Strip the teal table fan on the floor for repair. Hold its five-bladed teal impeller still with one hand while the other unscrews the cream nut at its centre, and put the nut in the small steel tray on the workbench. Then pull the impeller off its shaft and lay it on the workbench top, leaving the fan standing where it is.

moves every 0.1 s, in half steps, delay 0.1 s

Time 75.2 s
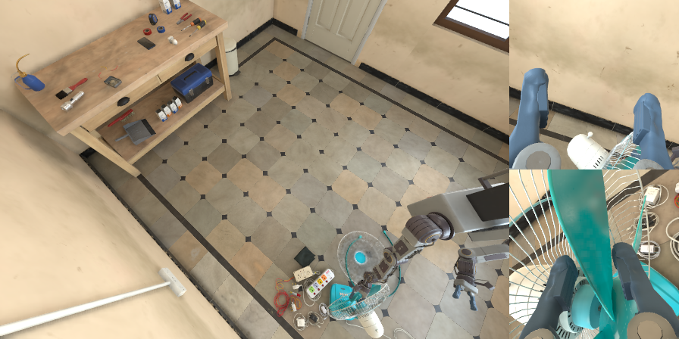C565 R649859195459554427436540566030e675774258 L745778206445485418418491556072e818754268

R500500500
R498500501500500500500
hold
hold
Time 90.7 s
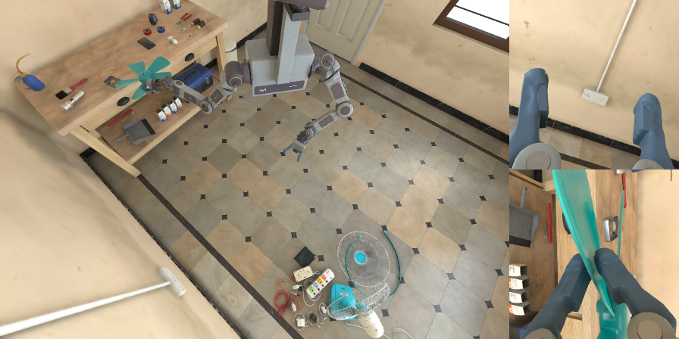C565 R319722488407536510464407503002e427719454 L539733381446485417417491556072e615709441

B442454500
B442454500
B443454500
B444454501
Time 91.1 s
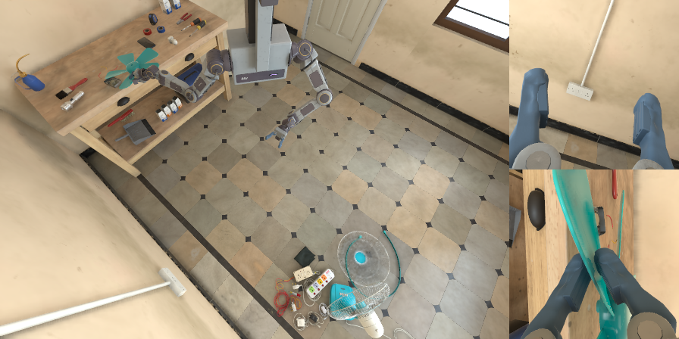C565 R294722509407536511464407503002e402719474 L515733402446485417417491556072e590709462

B445455501
B446457500
B448459500
B450460500
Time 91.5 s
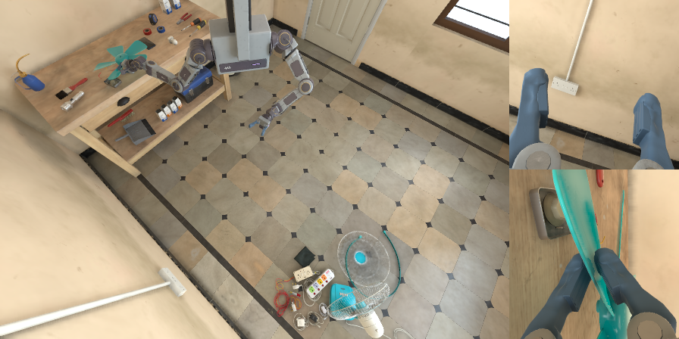C565 R270722529407536510464407503002e378719494 L491733421446485417417491555072e567709482

B453462500
B456464500
B459467501
B462470501
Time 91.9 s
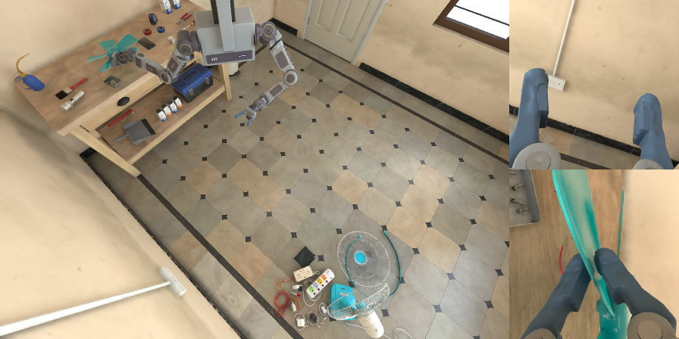C565 R251722545407536510464407503002e358719511 L472733438446485417417491555072e546709499

B466473500
B470476500
B474480500
B479483500
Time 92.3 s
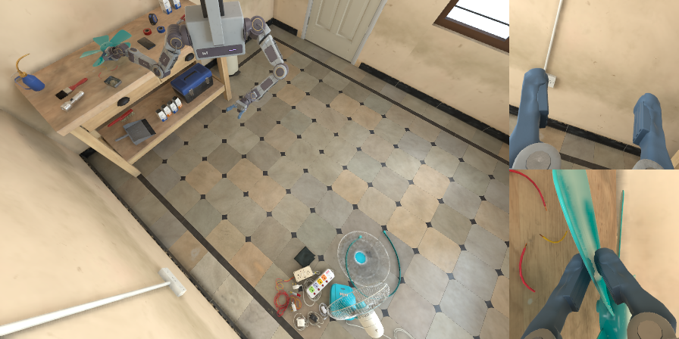C565 R238722556407536510464407503002e343719524 L459733449446485417417491555072e532709512

B484487500
B488491500
B493494500
hold
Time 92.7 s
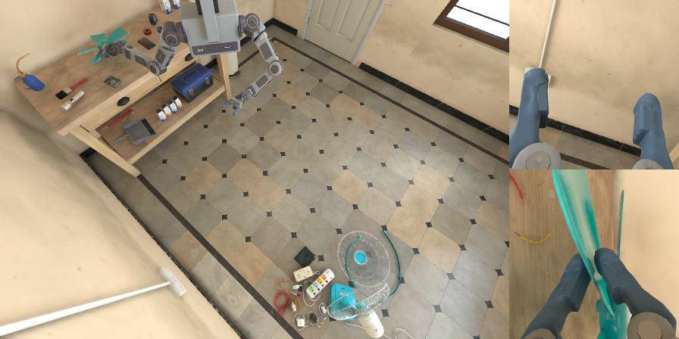C565 R230722562407536510464407503002e336719530 L451733455446485417417491555072e524709518

hold
hold
hold
hold
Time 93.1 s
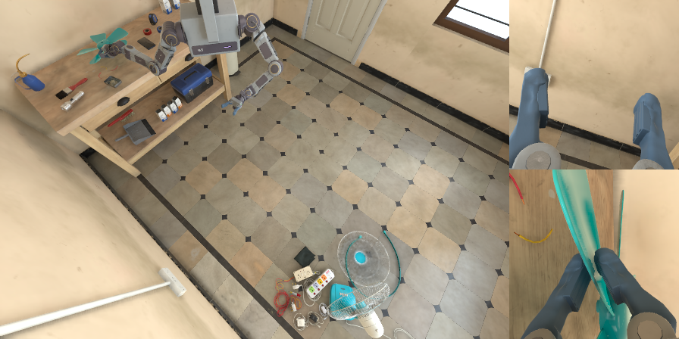C565 R230722562407536510464407503002e335719530 L451733455446485417417491555072e524709518

hold
hold
R500522509
R498544519
R500568527501502502500
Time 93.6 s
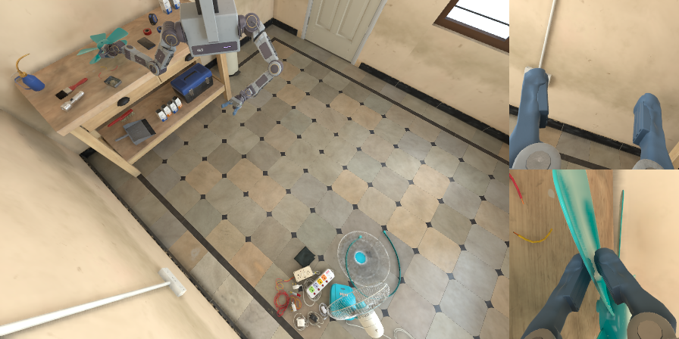C565 R230723563407536510464407503002e335719531 L451733455446485417417491555072e524709518

R498576528
R499568521
R501554511502502499500
R502540504
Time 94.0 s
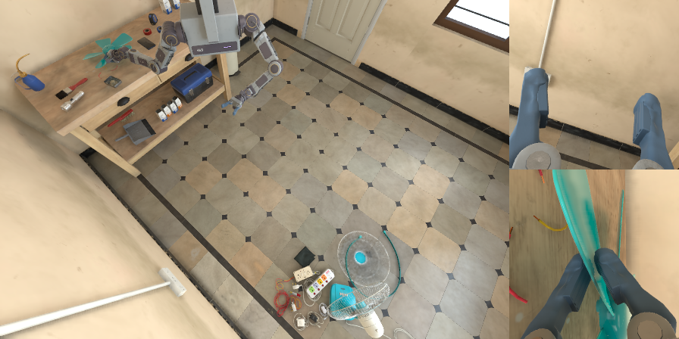C565 R230735567407535511465407504002e336720534 L451733455446485417417491555072e524709518

R500532500
R500520500
R500510500
hold
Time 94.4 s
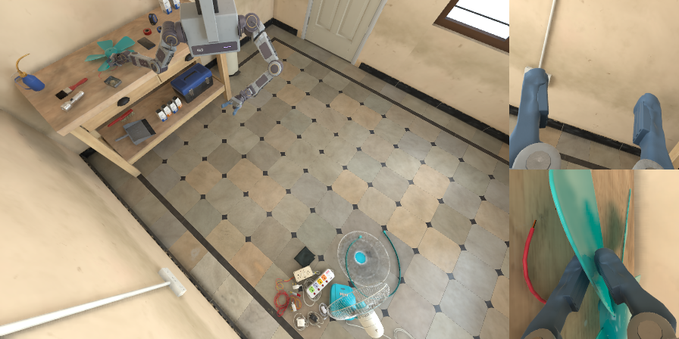C565 R230741568407536512464407503002e336720535 L451733455446485417417491555072e524709519

hold
hold
R500502500497500499515
hold
R500500500
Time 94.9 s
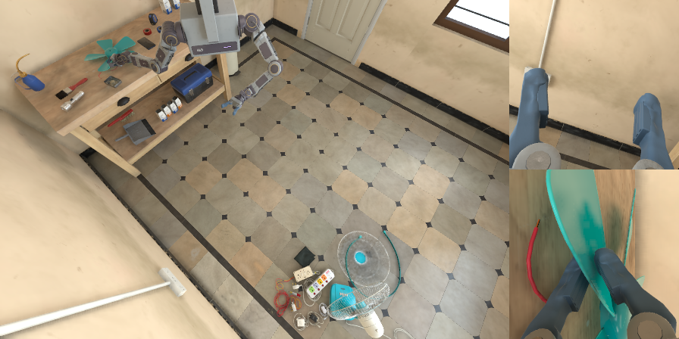C565 R230742568407536512464407503002e336720535 L451733455446485417417491555072e524709519

hold
hold
hold
hold
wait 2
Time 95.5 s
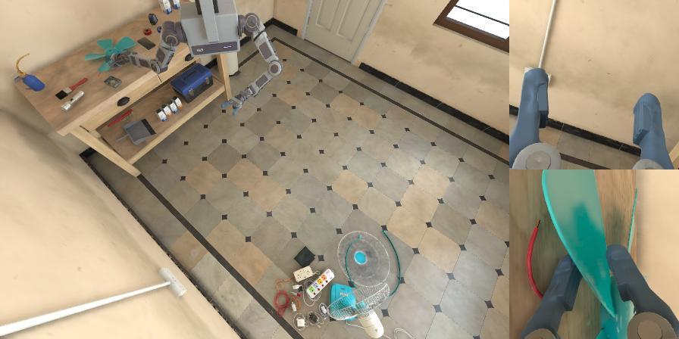C565 R230742568407536511464407504021e336720535 L451733455446485417417491555072e524709518

R502500499
R506498499
R523492498
R538484495
R552478492
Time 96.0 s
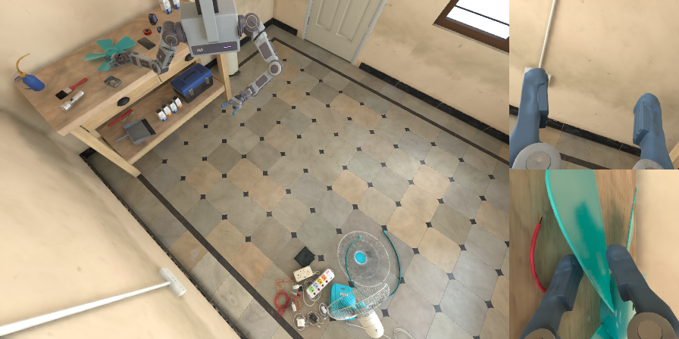C565 R232741567407536511464407504021e337721534 L451733455446485417417491555072e524709519

R555468493
R550444493
R539418494500500500516
R533398495
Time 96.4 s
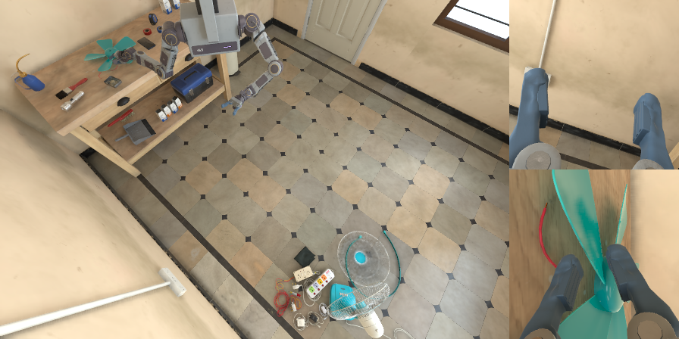C565 R240736566408536511464407504021e344725529 L451733455446485417417491555072e524709519

R530388497500500500539
R530386497
R530392497500500500540
R525408497500500500537
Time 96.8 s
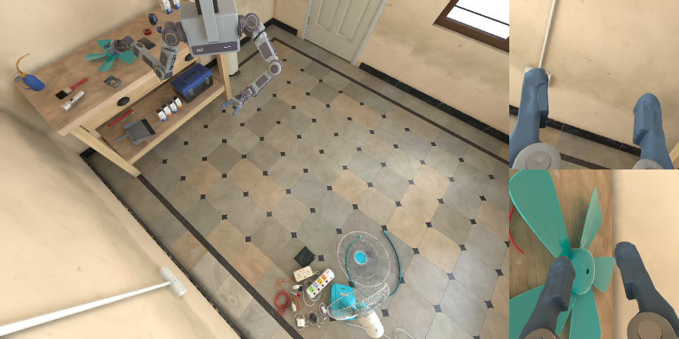C565 R247714565408536512464407504039e344725527 L451733455446485417417491555072e524709518

R519430498
R511458499
R504480500
hold
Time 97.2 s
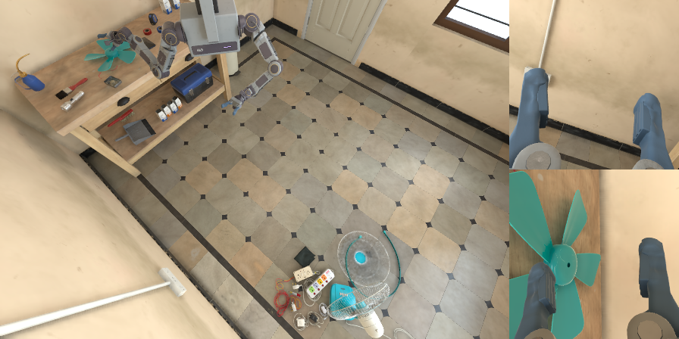C565 R250704565408537512464407504070e340723526 L451733455446485417417491555072e524709519

hold
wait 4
R501500497
hold
hold
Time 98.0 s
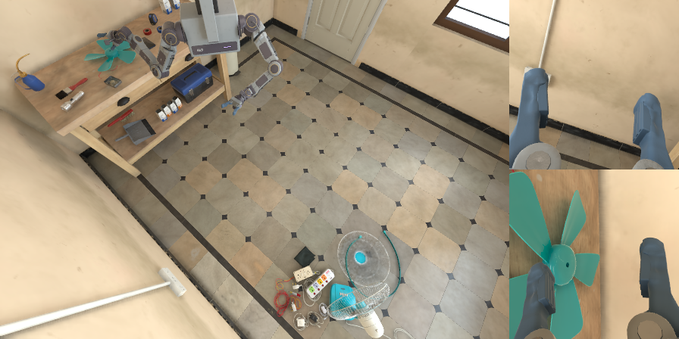C565 R250703565408536512464407504071e340722526 L451733455446485417417491555072e524709518

R500500500
hold
hold
hold
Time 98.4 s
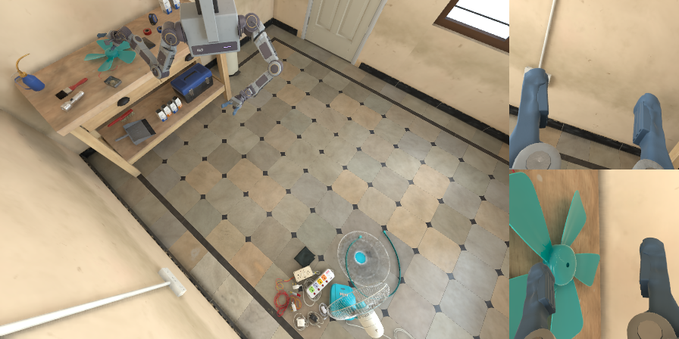C565 R250703565408536512464407504071e340722526 L451733455446485417417491555072e524709518

hold
hold
hold
hold
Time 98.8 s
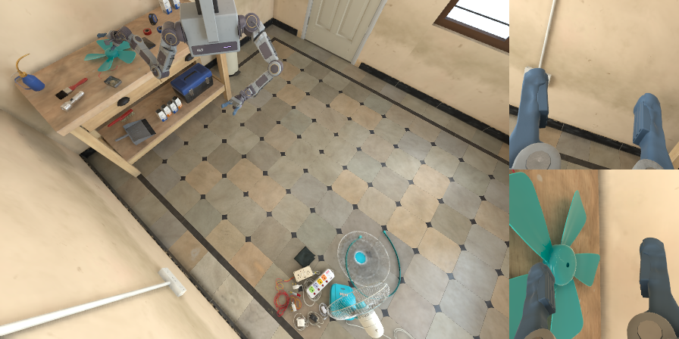C565 R250703565408536512464407504071e340722526 L451733455446485417417491555072e524709518

done
